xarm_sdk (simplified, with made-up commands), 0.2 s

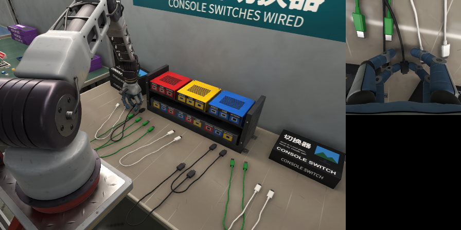R 735 340 822, 0 0 -100, -16 99 0, 31, tips 18 -24 147, 18 23 147, -18 19 148, -18 -14 144. Base. Camera 66 -386 1481, 66 46 -59, 58 -81 2
arm.set_servo_cartesian([735.1, 339.7, 822.3, 179.9, -0.1, -170.9])
arm.set_gripper_position(209)
arm.move_thumb(18.5, -23.6, 146.8)
arm.move_index(18.4, 23.5, 146.5)
arm.move_middle(-18.4, 18.7, 148.3)
arm.move_ring(-18.4, -13.6, 143.9)
base.move(0.0, 0.0, 0.0)

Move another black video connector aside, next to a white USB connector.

arm.set_servo_cartesian([735.1, 339.7, 816.3, 179.8, 0.2, -170.9])
arm.set_gripper_position(210)
arm.move_index(18.4, 23.9, 146.8)
arm.move_middle(-18.4, 8.2, 144.8)
arm.move_ring(-18.4, -3.3, 139.8)
base.move(0.1, 0.1, 0.0)
